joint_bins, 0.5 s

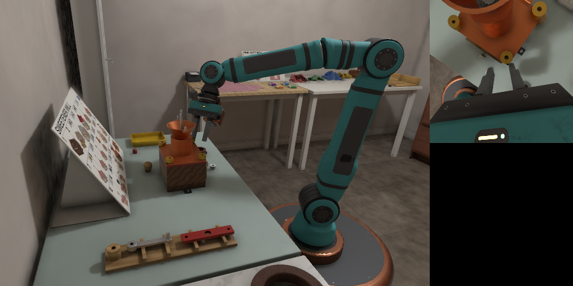R joints 35 -13 117 25 68 103, 510 -204 116, 35 24 -91, 57 -82 0, 33. Base. Camera 956 651 506, -47 -79 -39, -87 50 4

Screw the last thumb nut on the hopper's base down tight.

114 128 128 126 122 141 75 128 128 128
